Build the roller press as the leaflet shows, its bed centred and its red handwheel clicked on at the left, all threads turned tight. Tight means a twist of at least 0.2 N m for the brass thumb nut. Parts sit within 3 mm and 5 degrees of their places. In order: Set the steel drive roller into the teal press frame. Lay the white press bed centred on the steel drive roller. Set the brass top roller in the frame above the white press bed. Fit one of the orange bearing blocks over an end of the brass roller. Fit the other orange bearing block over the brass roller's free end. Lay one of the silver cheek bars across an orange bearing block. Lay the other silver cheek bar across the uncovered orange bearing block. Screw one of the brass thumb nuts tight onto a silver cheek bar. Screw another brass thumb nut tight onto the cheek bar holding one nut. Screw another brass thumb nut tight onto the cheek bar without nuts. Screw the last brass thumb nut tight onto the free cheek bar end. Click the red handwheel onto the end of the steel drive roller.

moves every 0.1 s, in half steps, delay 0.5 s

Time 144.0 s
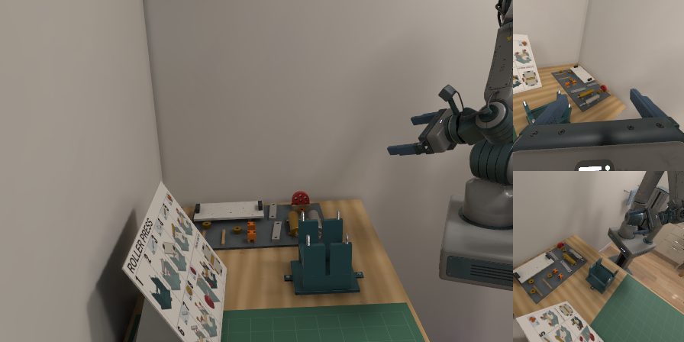C521 R579593553436530571561463571110e651523573

hold
B498500504
B494500515
B488500531
B481499546
B476499558
R504500497 B472498566
B470498572
B468498575
B469498574
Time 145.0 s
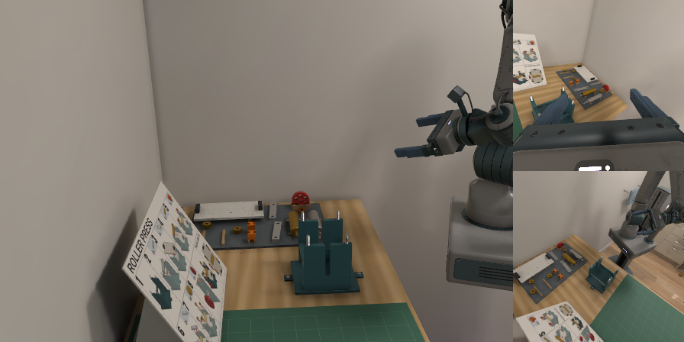C521 R585593545431530566555463575110e656523571

B471498570
B474498563
B477499552
B482499540
R497500501 B489499526
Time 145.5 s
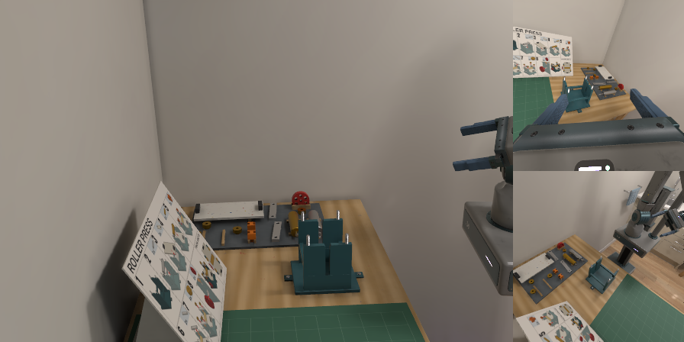C521 R609593522416530545534463587110e670523565

B496499512
R495500502
hold
hold
hold
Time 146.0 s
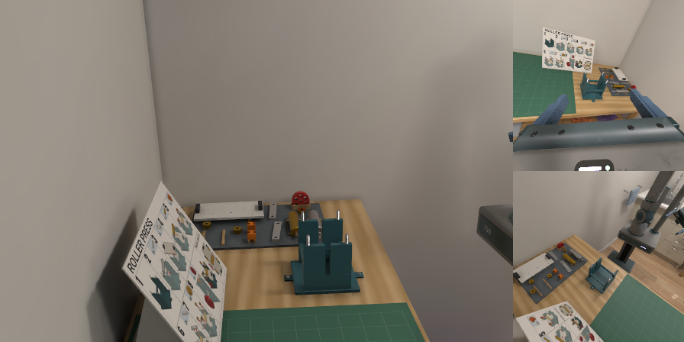C521 R629593511409530529518463591110e681523563

hold
R491504513498508499500 B500500500
R478512531496520495500
R459522553491538491500
R446528573488552489500
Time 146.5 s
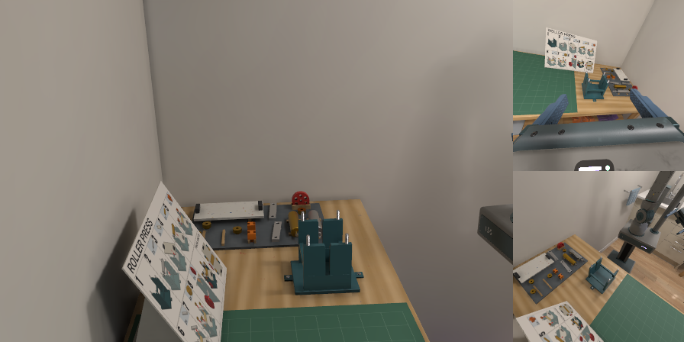C521 R629593511409530529517463591110e681523564

R440530584486562488500
R439532585483566489460
R444532581482568490460
R450530575482570492460
R454528568482570495473
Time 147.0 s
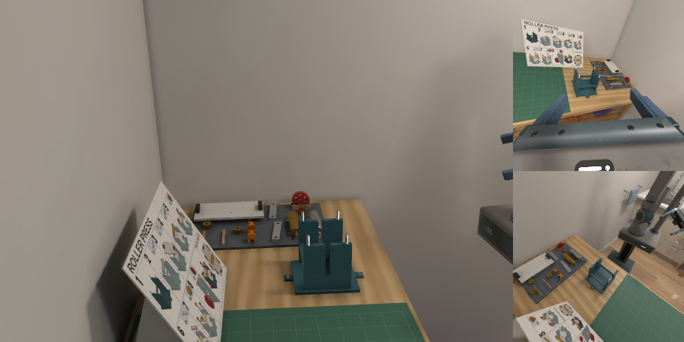C521 R622597519418536545534466588110e680523563

R456528563481570497500
R459528558480568498500
R461528554480568503500
R463526550479570505500
R463526546481570506500
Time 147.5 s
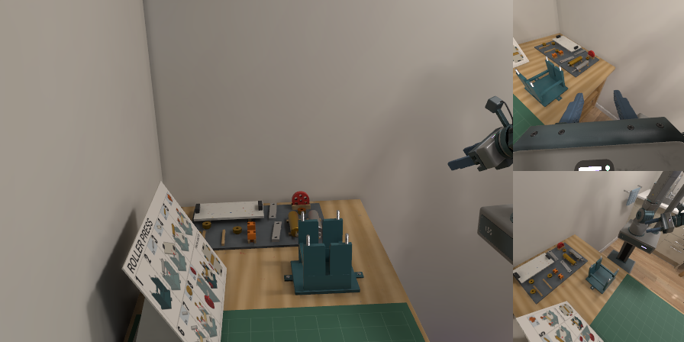C521 R606606542467553578581474552043e670524553

R464526544483570506500
R464526540484570509500
R464526537484568512500
R464526537486568513500
R462526536487570516500
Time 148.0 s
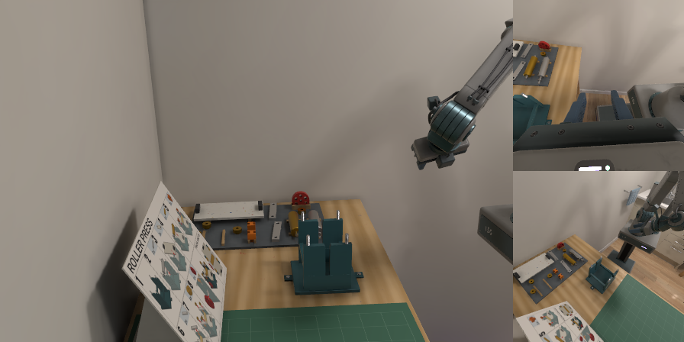C521 R597612555512566574598480502043e657526547

R460528535489570517500e449524511
R460528535490570518500
R459528532492570518500
R456530535497572519500
R455532537498572520500
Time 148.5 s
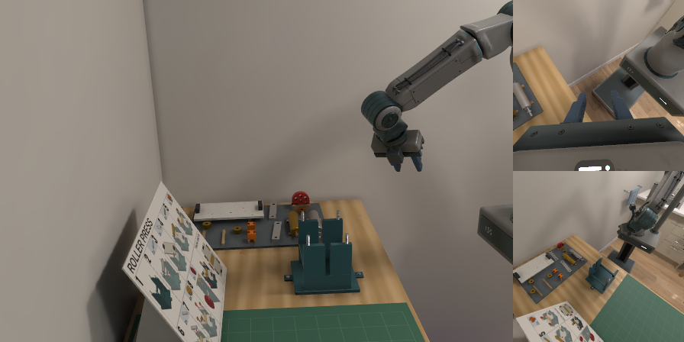C521 R587619565545578544582485445043e640532547

R452532538500570521500
R451534539503572520500
R449536543506574519500
R444540547507574520500
R440544551510578519500
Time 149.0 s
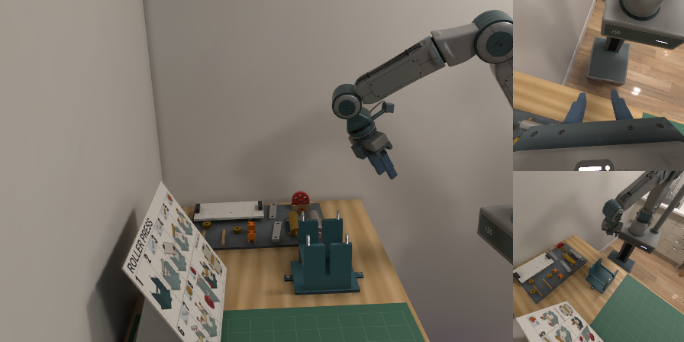C521 R575628575546589504527490404043e625539553

R438548555514580517500
R435556560516582516500e456538505
R432562565517584514500
R433566568519582511500
R435570569521578507500
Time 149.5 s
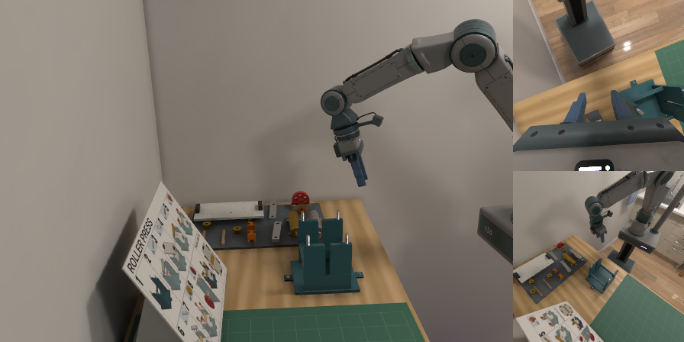C521 R562637586527595485467494406043e618544558

R439570565520570504500
R446568557517562502500
R460552544512548502500
R476534528508530502500
R489516512504514500500
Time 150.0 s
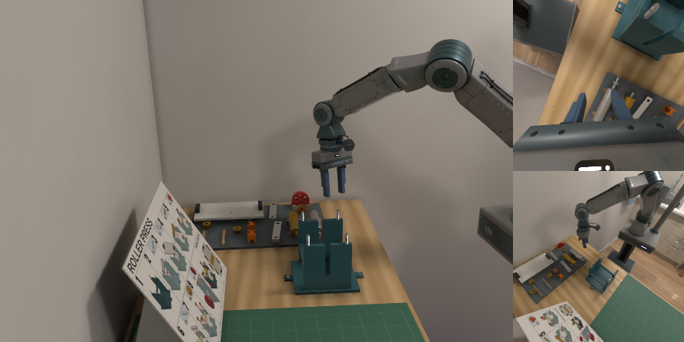C521 R543654605503599490408499460043e603559561

hold
hold
hold
hold
R500510500
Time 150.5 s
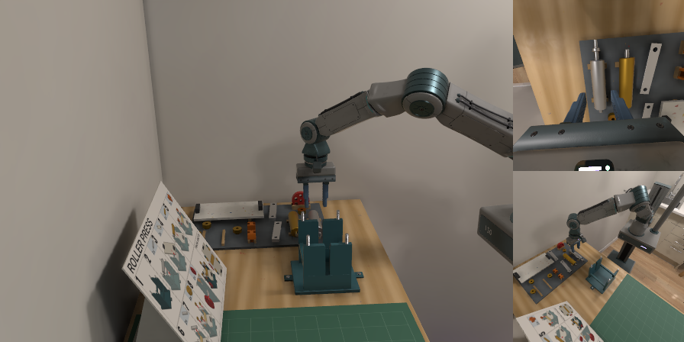C521 R533666615500600500400500497043e594572563

R500522500
R500538500
R501548498499498502500
R501550498
R502544501
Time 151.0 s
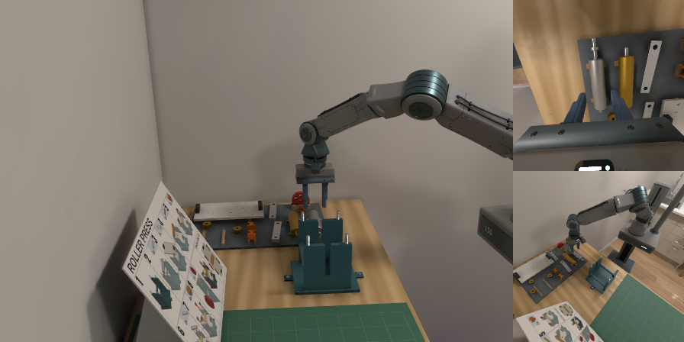C521 R533666615500600500400500497043e594572563

R500534500e489524496
R500524500e491518495
Re496508498
R500502500
R500500500500500500477
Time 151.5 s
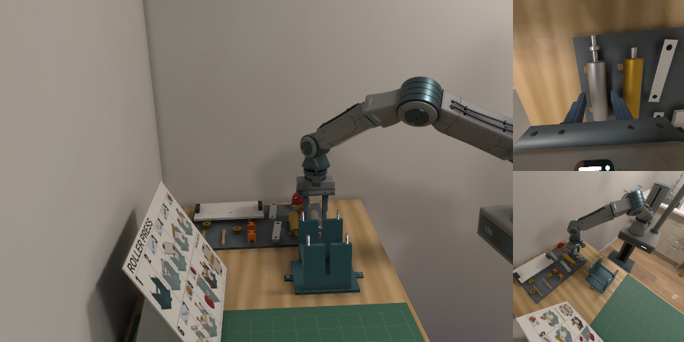C521 R533678614500600499400500496043e591577564

hold
hold
hold
hold
hold
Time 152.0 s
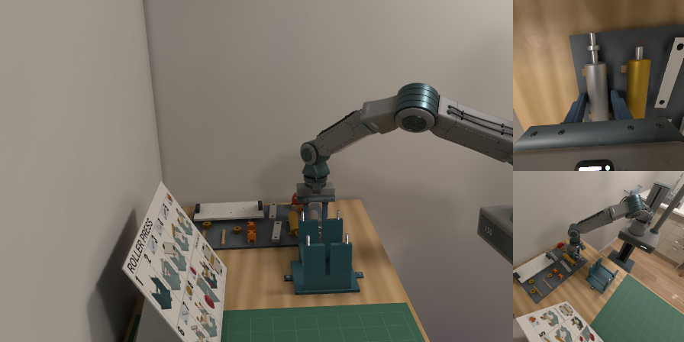C521 R533682614500600500400500496041e590580564

R500486500
R500468500
R499436497
R499412493
R501400478
R501402462
R500408443
R499418431
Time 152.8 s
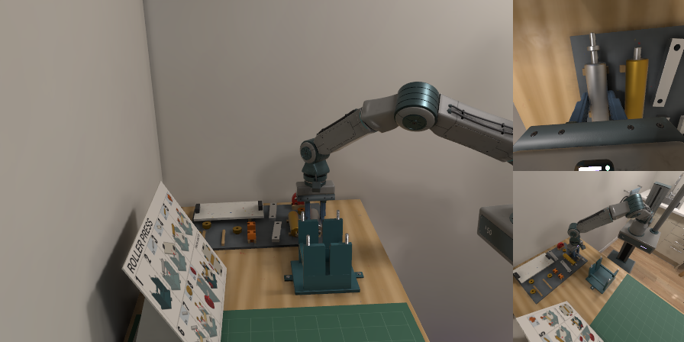C521 R533678614500600499400500496031e592576563

R499430419
R499440410
R498452403e529476443
R499462402498502499500
R499472397
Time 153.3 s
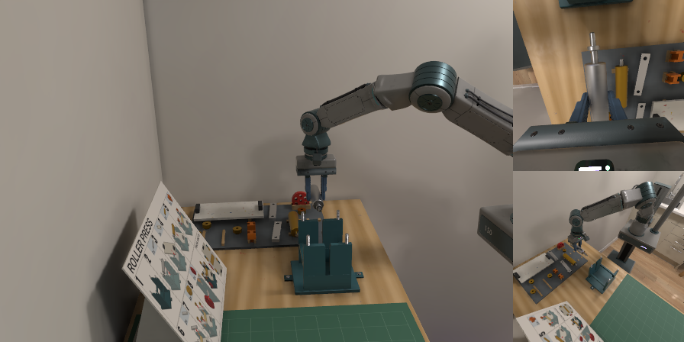C521 R533655607499600500400499496031e598565557

R499480397
R499492394
R499504394
R500522404
R499532419
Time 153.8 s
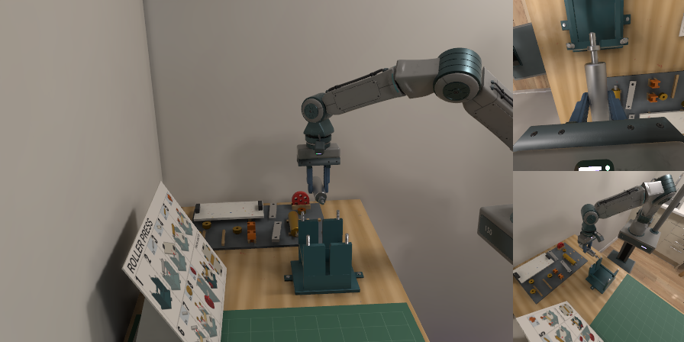C521 R533640580500600499400500497031e608556541

R499534444e499518468
R499526468
R501514489
R501502498
hold
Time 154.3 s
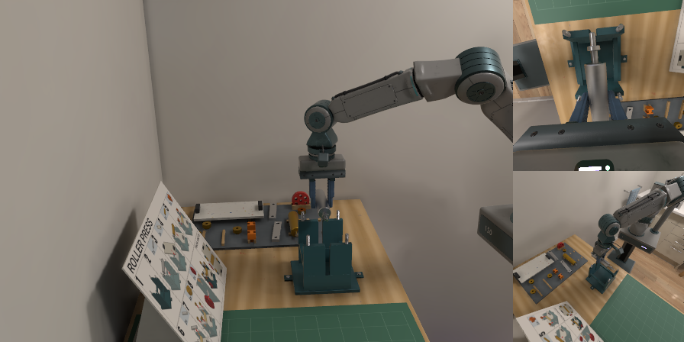C521 R533642553500600499400500497031e612557529

R500496500
R500498500
R502506501
R504516500498500499500
R504524500
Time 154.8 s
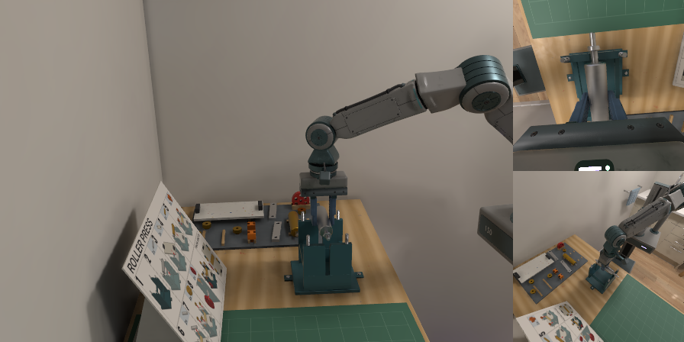C521 R533647547500600499400500497031e612559526

R502528501
R500538500
R500548500
R502554501
R502554501
R502550501
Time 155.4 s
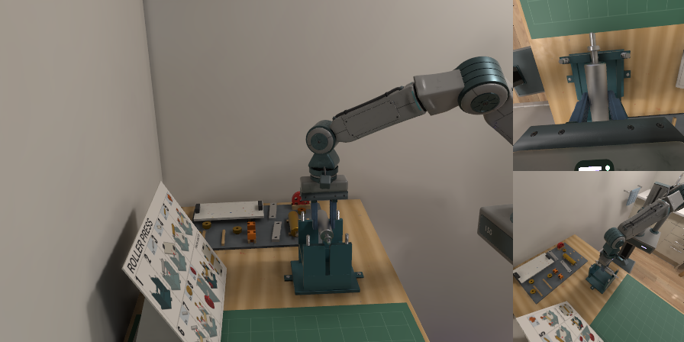C521 R533652547500600498400500497031e611560526

R500544500
R500532500
R500520500
R500512500
R502510501
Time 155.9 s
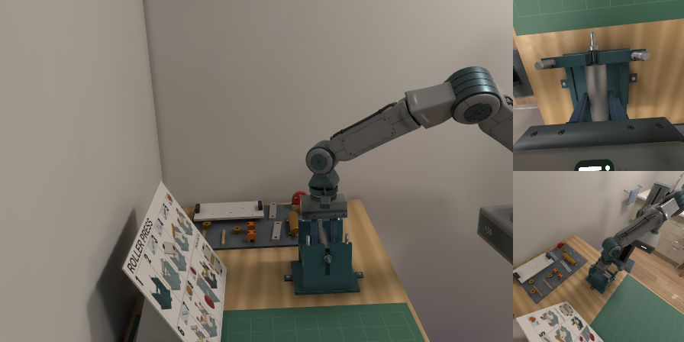C521 R533666547500600498400500497031e606566525

hold
hold
hold
R500500500500500500513
hold
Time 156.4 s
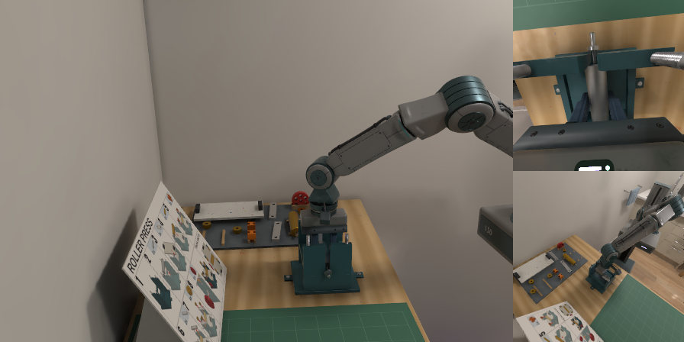C521 R533673547500600498400500497031e604569525

hold
hold
hold
hold
R500484500
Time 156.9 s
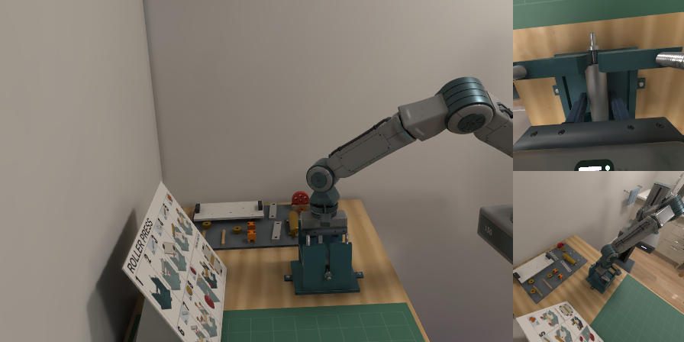C521 R533674547500600499400500496044e604570525

R500464500
R500434500e522472498
R500410500e528462499
R500394500e531458506
R501392503498502499500e530458512
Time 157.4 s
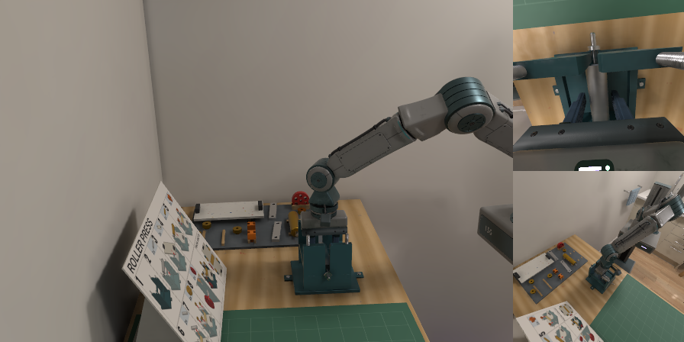C521 R533673547500600498400500496044e604569525

R497410514496508500500
R488430530493514501521
R476462560489524499500
R468486587486532501500
R463506601480540503500
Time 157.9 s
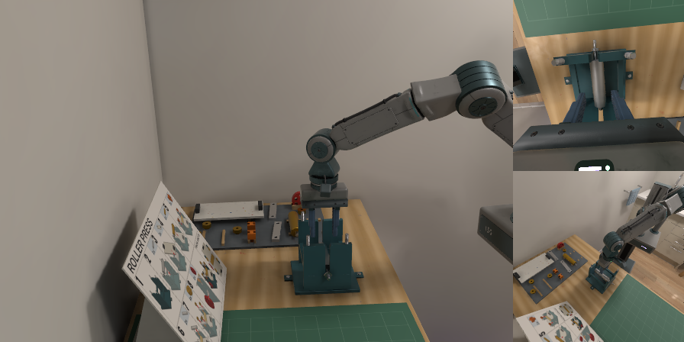C521 R533649547500600498400500497044e612559526

R460512601479546505500
R459520600477550508500
R459524600475554512500e465528572
R459524603476558514500e471528569
R458526602477560517500e478524565
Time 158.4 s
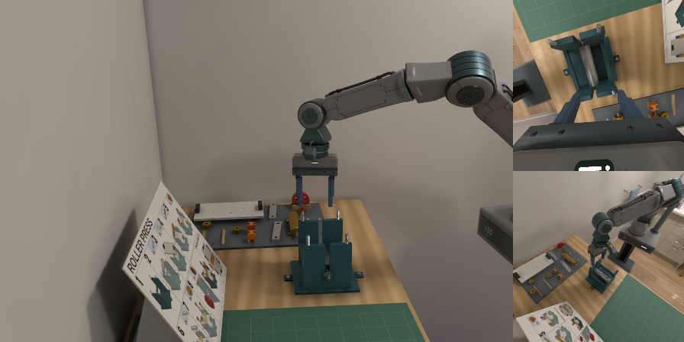C521 R528640562498599489401500517065e609558535

R456528601480562521500
R457530604481562522500
R456532606485560524500
R456532606489556524500
R458534605492552523500e486534547
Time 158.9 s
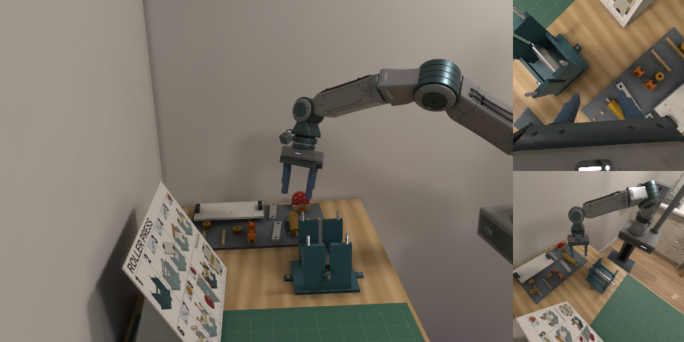C521 R515646591476593472425501566065e597566559

R460534606495546522500e484542546
R462536602497540519500e484548546
R465534593499534515500
R474526568500526512500
R483518543501516510500
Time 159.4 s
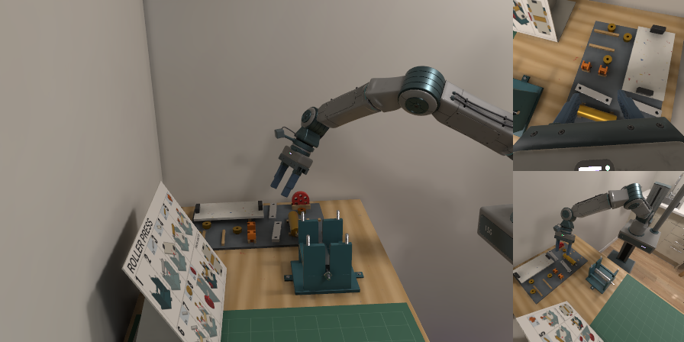C521 R504654619445582481468501595065e594573574

R491508520
hold
hold
hold
hold
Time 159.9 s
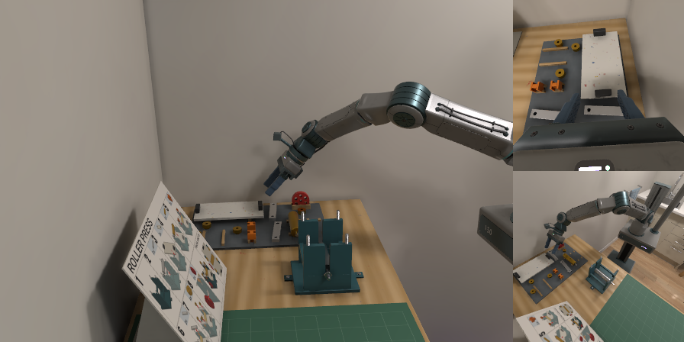C521 R496662639433574495494501600065e591583583

R496508500
R490520497
R483534498
R480542496
R480544498
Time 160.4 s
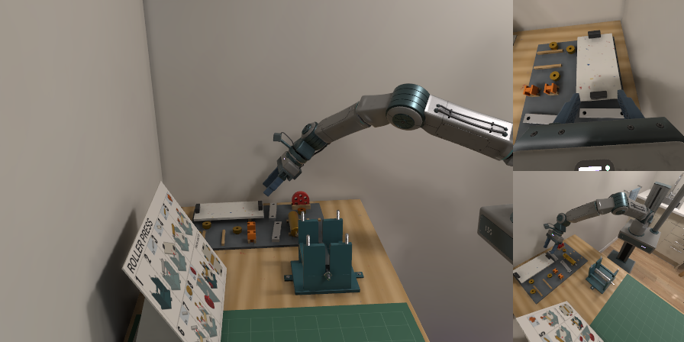C521 R496662641432573497496501600065e591585585

R483540498
R487530499
R491520500
hold
R500502500
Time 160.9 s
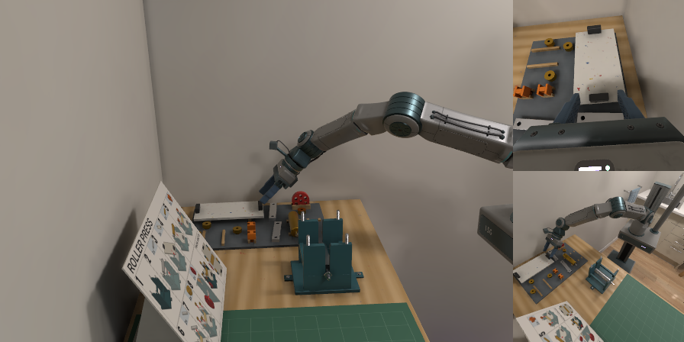C521 R491671640432573497496501600065e589592587

hold
hold
R500500500501500498463
hold
R498500499500500500500
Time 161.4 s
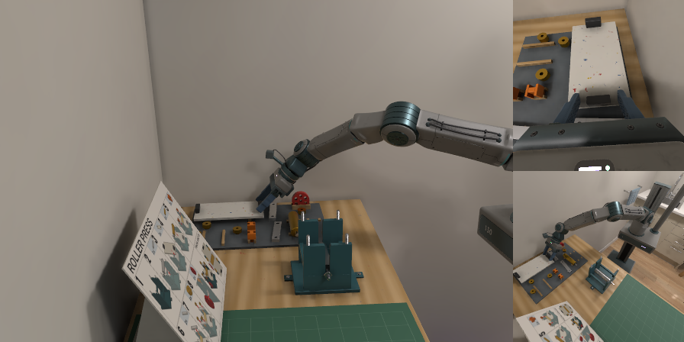C521 R489676640432573497496500600065e588597588

R500500500
hold
hold
R500484500
R501466498e502482488
R500436496e506464485
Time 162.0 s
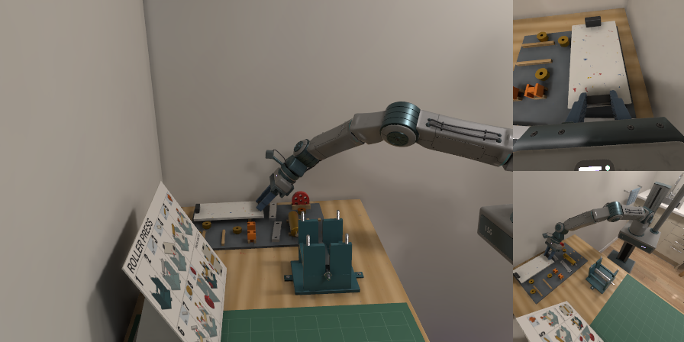C521 R489676640432573497496500600039e588597588

R506414489e510446478
R517404477
R530408462
R540418444
R549430436
R556442428e542414432
R558452423
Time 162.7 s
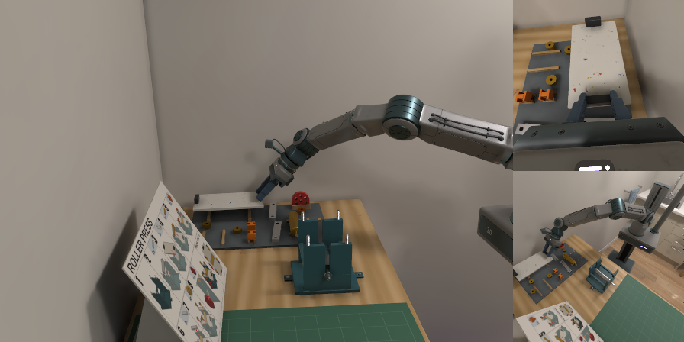C521 R491662639433574497496500600039e590586583

R560462419
R563468418502500501500
R564472417
R565478415e565440451
R564482417
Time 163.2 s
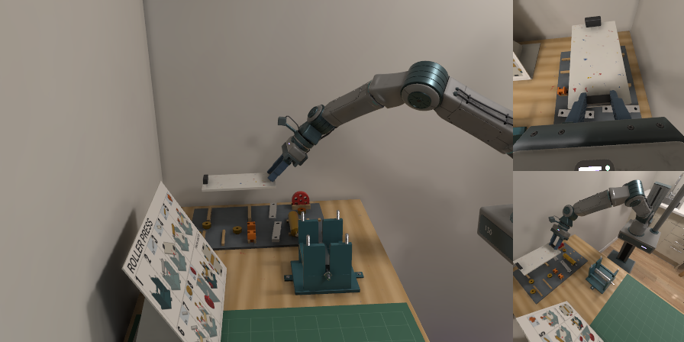C521 R501644625432573497496500600039e597566570

R565486415500500500500
R567490416
R568494414
R565496415
R565498415
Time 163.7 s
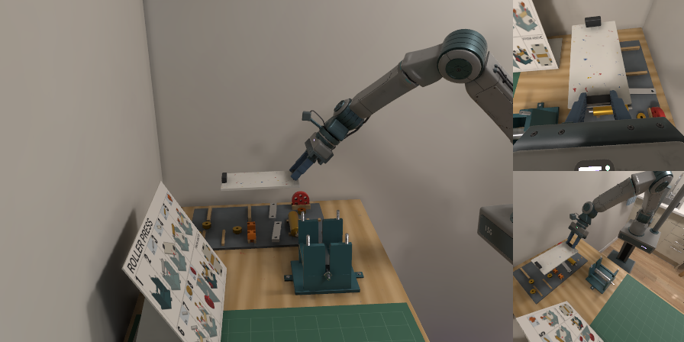C521 R518636603432573498496500600039e613548555

R565502415e568472485
R565506415500500500500
R562510420
R556512428
R541512447
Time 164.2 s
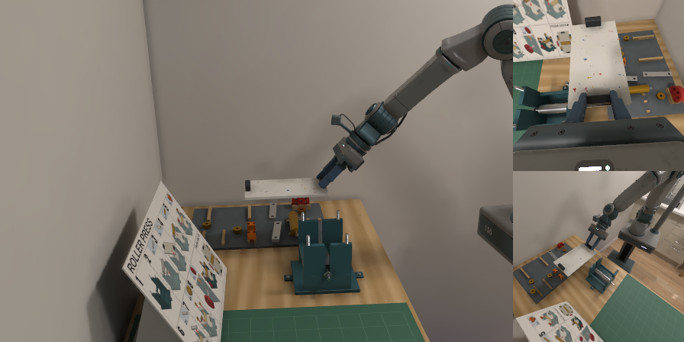C521 R535634581432573498497500600039e633535548

R525510466
R512506486
hold
hold
hold
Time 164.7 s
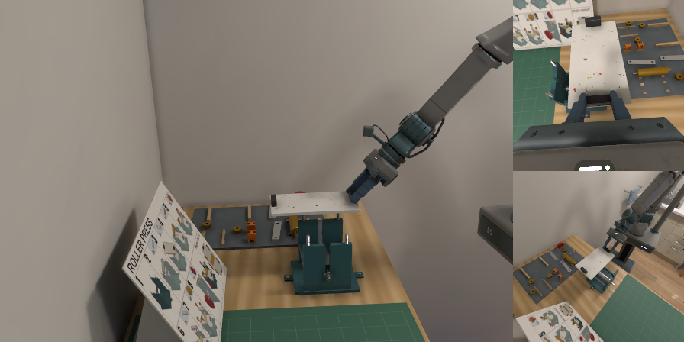C521 R552636560432573498497500600039e649529543

R498498499501500503500
R499498497
R501500487
R502502476
R502506467500500504500
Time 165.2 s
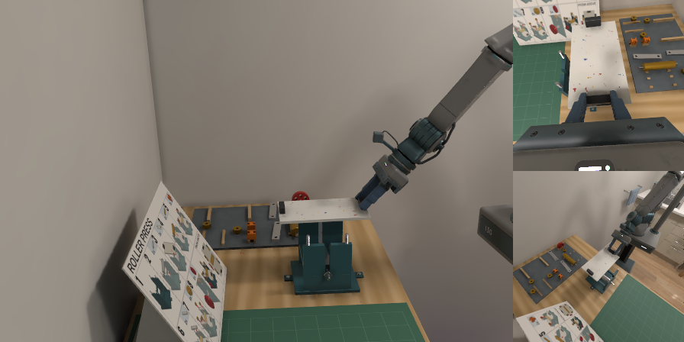C521 R556638555432574498497500600039e652529540

R501510464
R501518478
R499526493
R499538502
R500546500
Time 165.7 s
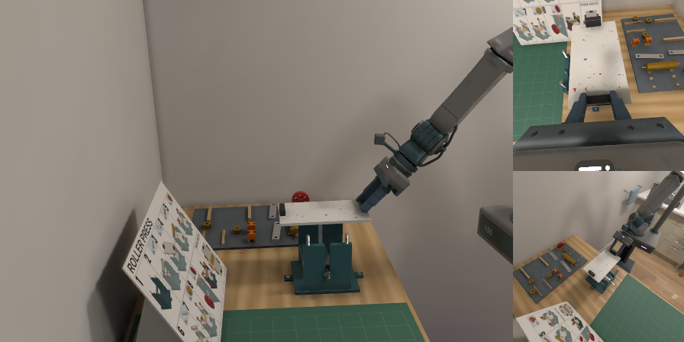C521 R556639552432573499497499600039e652530538

R500552500
R499556502
R499554502
R500548500
R502536501
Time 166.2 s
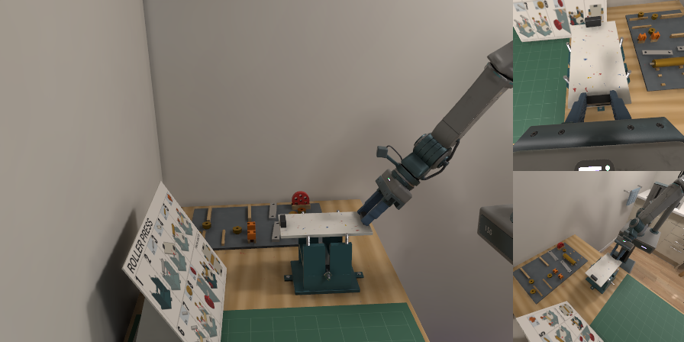C521 R556646548431572498497499600039e648535527

R502524501
R500514500
R500510500
R500506500
hold
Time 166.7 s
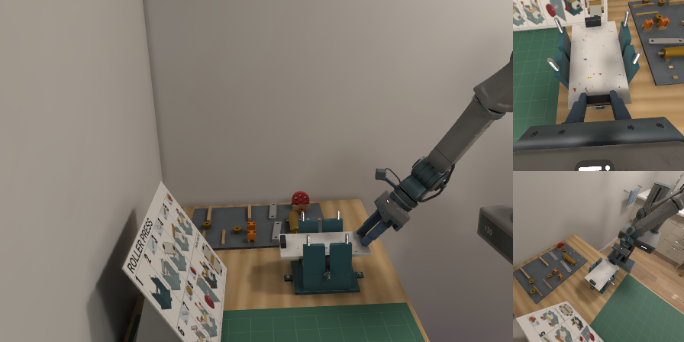C521 R556661547431572498497499600039e635548513

hold
R499500502500500500516
hold
R500500500
R501500498500500500500
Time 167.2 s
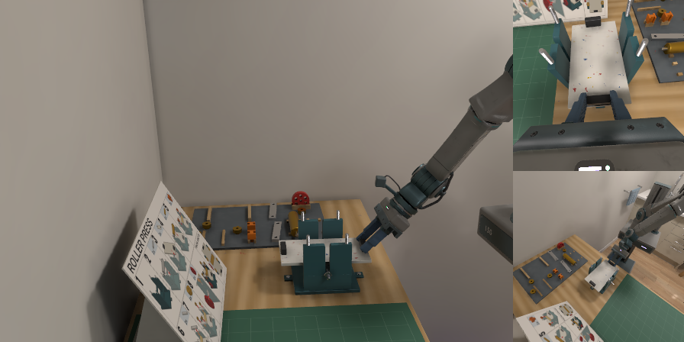C521 R556663547431572498497500600039e633551511

hold
hold
R500484500
R499466502501502498500
R500438504500510496500
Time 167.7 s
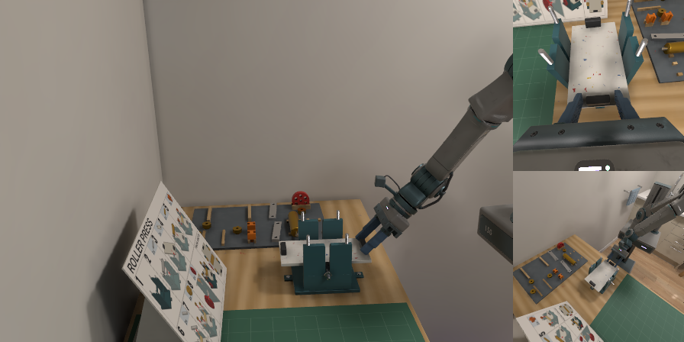C521 R556664547431572498497500600055e633551511

R498418508500518491500
R494410519499526486500
R487414532498532483487
R478432545497532485500
R473454549498530487500e497480585
R472468551498528487500e483496548
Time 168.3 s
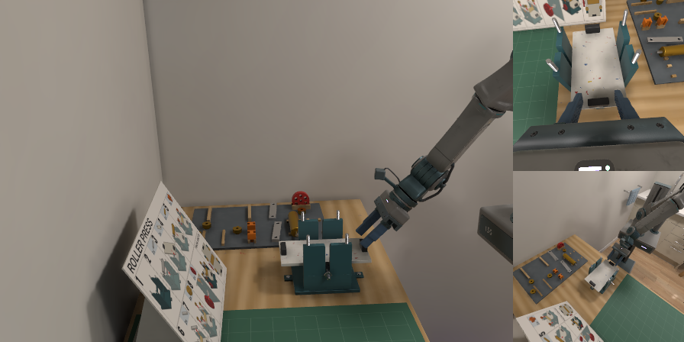C521 R556654548433574501502500600055e643539522

R468484558494534483500
R459500578489546478500e438520534
R451520589486556476500e413534541
R451532589484560475500e403544552
R454540589480560478500e403552565
